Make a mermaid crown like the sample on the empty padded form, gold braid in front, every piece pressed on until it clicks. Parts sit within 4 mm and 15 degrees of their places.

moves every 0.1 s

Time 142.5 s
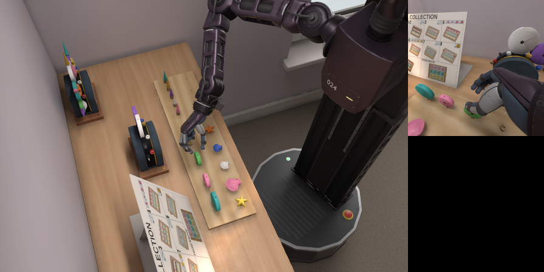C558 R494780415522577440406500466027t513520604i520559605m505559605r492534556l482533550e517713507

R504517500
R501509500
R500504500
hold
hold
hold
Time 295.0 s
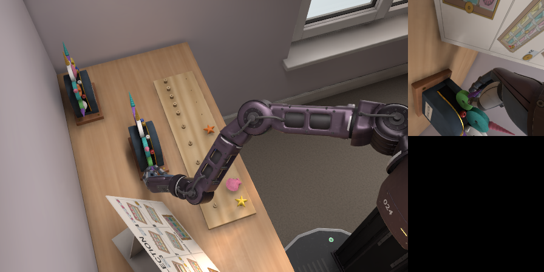C558 R461776394465528589412524458007t512529605i521550606m505547605r491536547l481535543e534710396

Rt500490500i499510499m500513500r500500503l501498502
Rt500492500i499508499m500511500r500499503l500499502
Rt501495500i499504499m500506500r500498506l501499505
Rr500500503
Ri500499500r500500503l500500503
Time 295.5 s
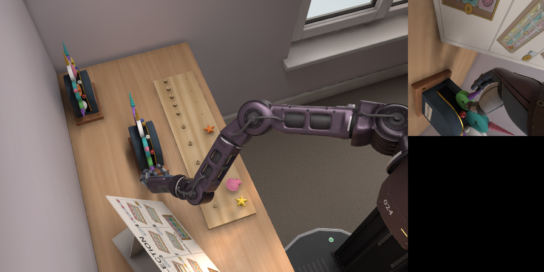C558 R461776394465528589412524458025t512521605i520559605m505558605r491534552l482533547e534710396

R501499499
R502498497r500500502l500500501
R503498494t500501500
R504497490
R505496487r500499501l501500501
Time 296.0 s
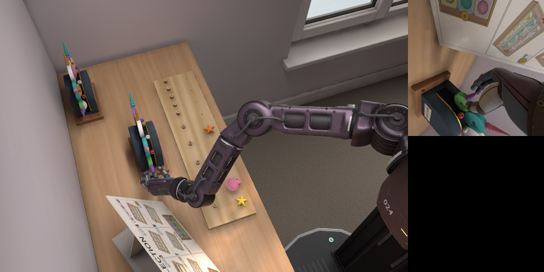C558 R462775391465528589412523458024t513521605i520558605m505558605r491535554l482533549e534710395

R506495485
R507495485
R505497490
R502498496
Rl500499500
hold
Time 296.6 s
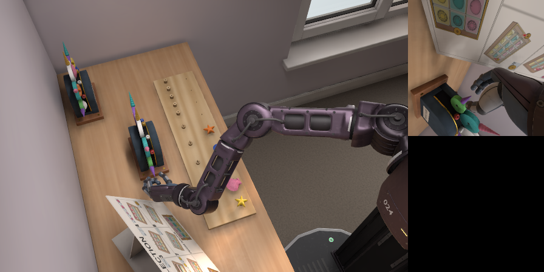C558 R464774386465528589412524458024t513521605i520558605m505558605r491534555l482533550e533709393

hold
Rt499496500i499504501m500497498
Rt500487501i498515502m499486488
Rt500476501i497525501m499480474
Rt500473499i495525498m500483467
Rt500480497i494516496m501494474
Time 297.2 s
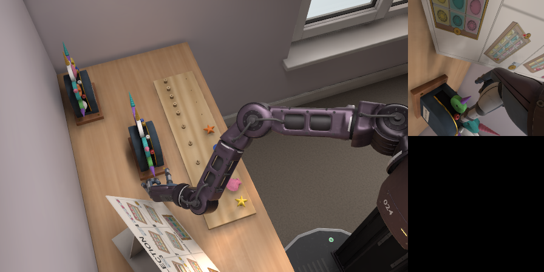C558 R464774386465528589412524458048t513499606i517582606m504538580r491534555l482532550e533709393

Rm501499483
Rt500496499
hold
Rt500505501i500496500
R502498498497502501500t500510499i500489494
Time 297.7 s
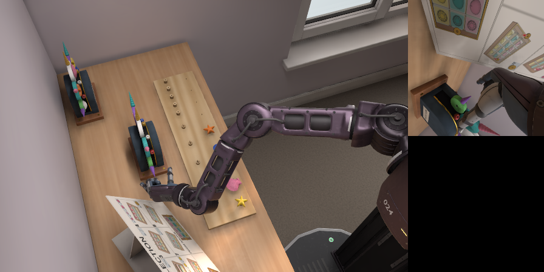C558 R464774386465529589412523458055t513492604i513582606m505537563r491534555l482532550e533709393

R503497498493503502500t500512495i500489491
R504495498488505503500t500513489i500492488
R506493500485506504500t500511488i500493490
R507492502484507504500t500509493i500498497e503491515
R507493504484508503500t500502500i501497499m500500499e504491516
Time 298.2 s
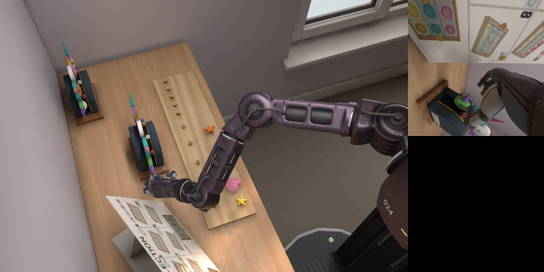C558 R466772386471546584408510463030t513510592i513568593m505537563r491534555l482532550e534707399

R508494504484508503500t500500499i500498498e504493515
R509494504484508503500t500502498i500498498
R509494505484509502500t500501497i500498498
R510496506484510502500t500503498
R510497507485510502500i500498499
